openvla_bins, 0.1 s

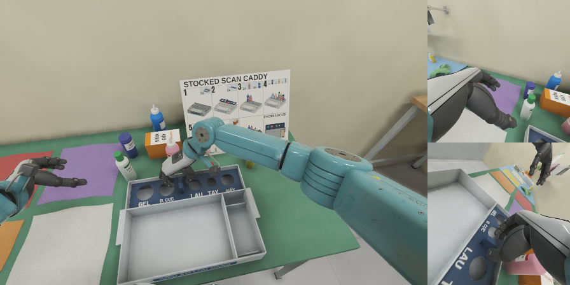R -108 124 624, 2 65 76, -99 12 -7, 36, tips 15 21 125, 21 72 125, 4 72 126. L -363 76 498, 37 11 92, 82 43 -38, 79, tips 15 1 125, 21 -94 126, 4 -94 125. Base. Head 0 49. Camera 646, 0 -66 -75

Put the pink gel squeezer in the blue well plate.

134 120 120 128 133 135 103 128 128 128 128 129 128 128 128 128 128 128 128 128 128 128 211 128 128 128 128 128 128 128 128 128 128 128 128 128 128
